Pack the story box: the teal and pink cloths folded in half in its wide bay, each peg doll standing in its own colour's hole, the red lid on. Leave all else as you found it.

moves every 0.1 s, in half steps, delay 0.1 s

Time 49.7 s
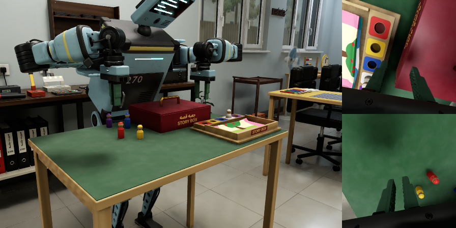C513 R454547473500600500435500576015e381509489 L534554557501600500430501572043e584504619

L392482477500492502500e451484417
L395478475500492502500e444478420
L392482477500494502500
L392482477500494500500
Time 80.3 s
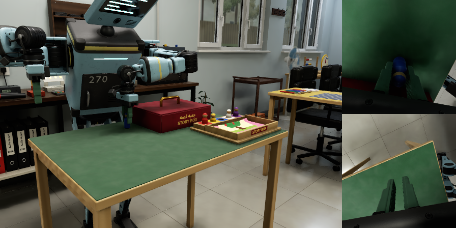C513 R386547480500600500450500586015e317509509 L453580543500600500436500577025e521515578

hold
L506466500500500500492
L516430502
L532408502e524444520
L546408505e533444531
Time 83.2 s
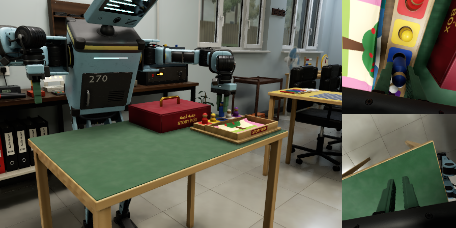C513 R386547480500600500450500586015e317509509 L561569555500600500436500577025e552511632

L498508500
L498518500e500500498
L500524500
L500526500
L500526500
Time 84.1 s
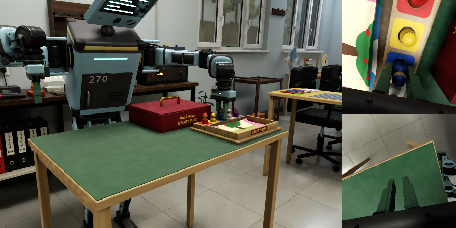C513 R386547480500600500450500586015e317509509 L561577555500600500436499577025e552513631

L500500500498500500515
hold
hold
hold
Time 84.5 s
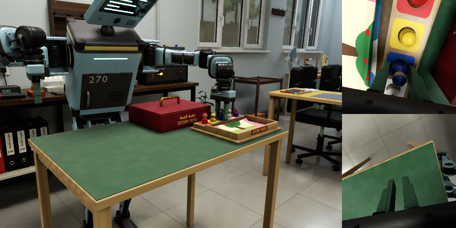C513 R386547480500600500450500586015e317509509 L560577555500600500436500577034e552513632

hold
hold
L500464500
L498426501
L485404502e501462504
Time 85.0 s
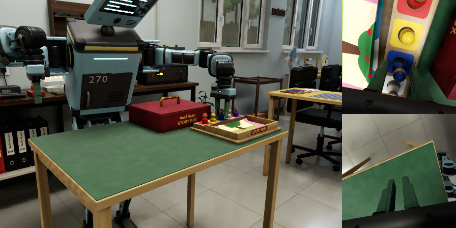C513 R386547480500600500450500586015e317509509 L561572555500600499436500577040e552512632

L466408506502500500503e500460508
L434430510
L407458516
L397472517500500500500
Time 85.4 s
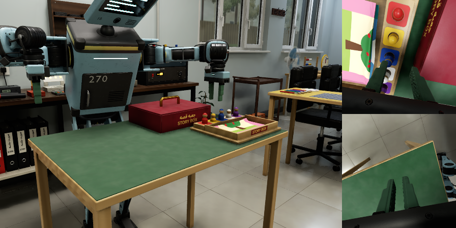C513 R386547480500600500450500586015e317509509 L553556556500600500436500577043e552505634

L394476519500498500503
L392478518
L390478518e498484485
L390478518e496478474
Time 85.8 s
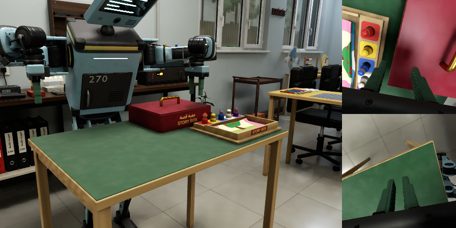C513 R386547480500600500450500586015e317509509 L528550561501600500435501576046e552503634

L390478518500500500503
L390480518
L395478517
L407480516
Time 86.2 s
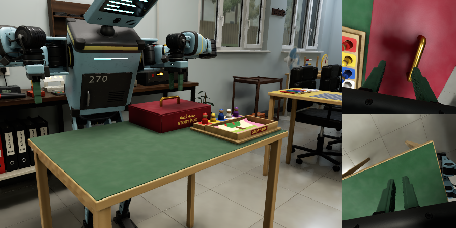C513 R386547480500600500450500586015e317509509 L504545565501600499435501576049e551499628

L427484512
L459492506
hold
L498500500
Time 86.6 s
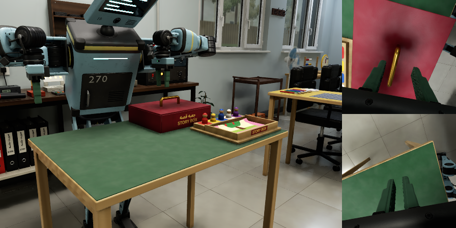C513 R386547480500600500450500586015e317509509 L492543567501600500435501576049e548496619

hold
L504502501500502500497
L520516511500502502500
L537534524e516516551
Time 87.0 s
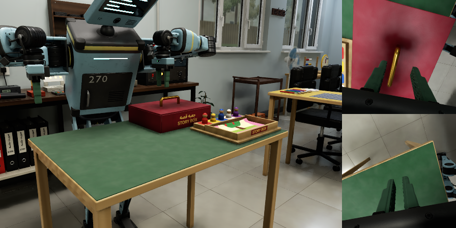C513 R386547480500600500450500586015e317509509 L492543567501600499436501577046e548496619

L542552529
L535562525502500500500
L519562515502500500500
L507552504
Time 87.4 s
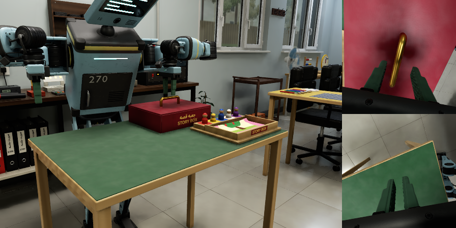C513 R386547480500600500450500586015e317509509 L500555572500600500436500577046e552502630

L502532500
hold
hold
L500498500500500500460
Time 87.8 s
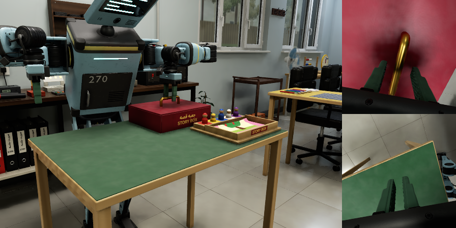C513 R386547480500600500450500586015e317509509 L500560573500600500436500577046e552505631

L500500500500500500460
L500500500500500500460
L498500500500500500472
hold
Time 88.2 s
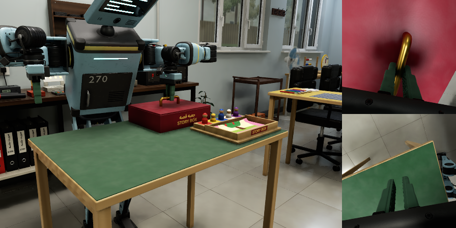C513 R386547480500600500450500586015e317509509 L501560572500600500436500577013e552505631

hold
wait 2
L500464500
L500428500
L500402498
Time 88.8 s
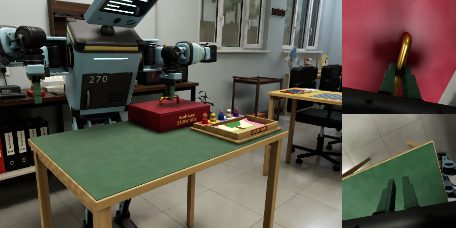C513 R386547480500600500450500586015e317509509 L500558573499600501436499577013e552505631

L505398495e496454501
L533416484e496464507
L564446469e500482515
L584476461e503502513
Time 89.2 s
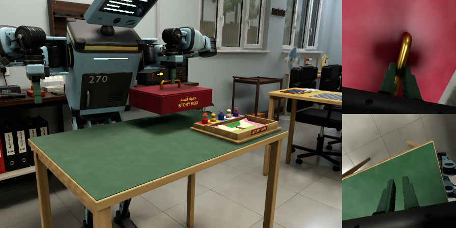C513 R386547480500600500450500586015e317509509 L503538571500600500436500577013e551496631

L594490456e502506507
L596500456e501506502
L596500456e500504494
L598500455e499506487
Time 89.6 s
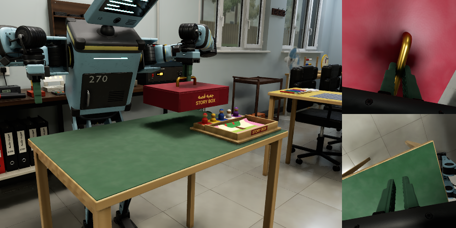C513 R386547480500600500450500586015e317509509 L520535563499600500436499577013e551497633

L598500455e497504479
L596500454e495500472
L596500454e492496465
L596500454
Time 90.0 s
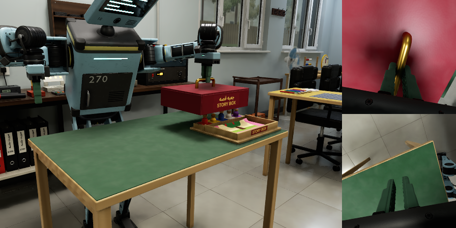C513 R386547480500600500450500586015e317509509 L543536553499600500436499577013e551498628

L596500456
L593502458
L587500458
L568516468
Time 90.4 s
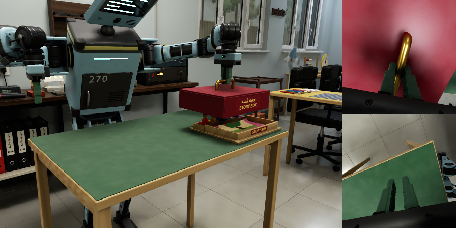C513 R386547480500600500450500586015e317509509 L561536545499600501436499577013e548497618

L543538478
L521552489
L507550496
L500532500
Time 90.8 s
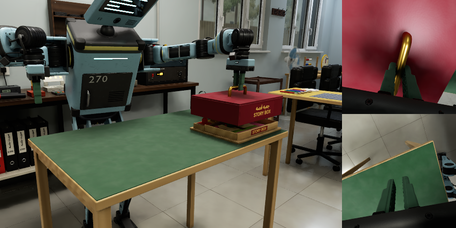C513 R386547480500600500450500586015e317509509 L574543538499600500436499577013e545500610

L498510501
L498498500
hold
hold
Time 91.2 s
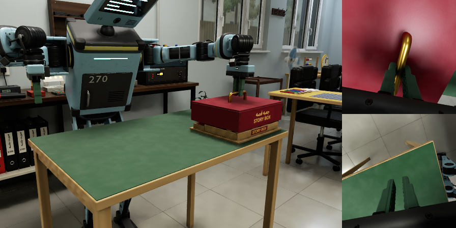C513 R386547480500600500450500586015e317509509 L574548539500600500436500577013e546503610

L500506500e500496502
L498516500
L500524502
L500528502
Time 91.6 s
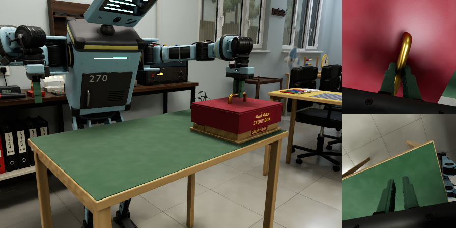C513 R386547480500600500450500586015e317508509 L574551538500600500436500577013e546502610

L500528500
L498526500
L500518500
hold
